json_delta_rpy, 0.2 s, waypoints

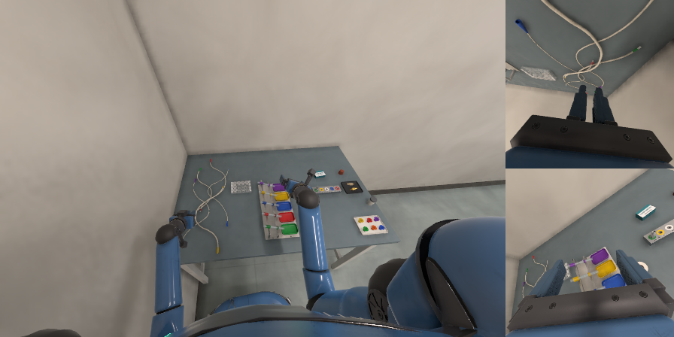R 569 -280 1070, 81 -11 -58, -32 -91 -28, 94. L 539 223 951, 71 -13 -70, 18 98 0, 16. Base. Camera 109 -12 1718, 66 -11 -75, -16 -99 0

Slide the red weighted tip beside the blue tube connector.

{"right": {"position": {"x": -0.8, "y": -0.5, "z": 0.3}, "rotation": {"roll": 0.0, "pitch": -0.1, "yaw": 0.0}}, "left": {"position": {"x": -0.9, "y": -0.5, "z": 0.7}, "rotation": {"roll": 0.0, "pitch": -0.1, "yaw": 0.0}}, "base": {"forward": 25.7, "left": 8.2, "turn_left": -1.9}}
